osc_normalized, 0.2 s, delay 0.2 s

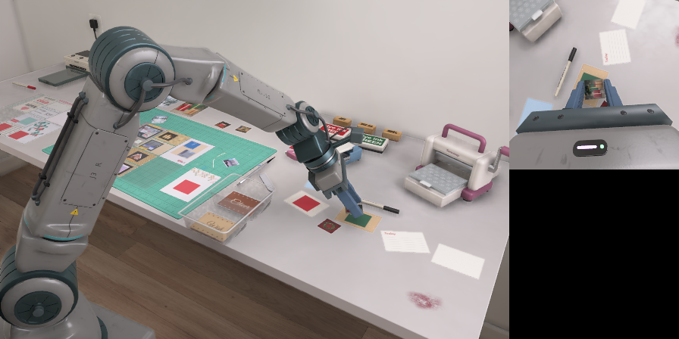R 524 -395 44, 20 -56 -80, -94 -33 0, 35. Camera -273 -547 602, 77 37 -52, 44 -90 1

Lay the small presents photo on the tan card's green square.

[0.004, 0.006, -0.001, 0.000, 0.000, 0.000, 0.36]
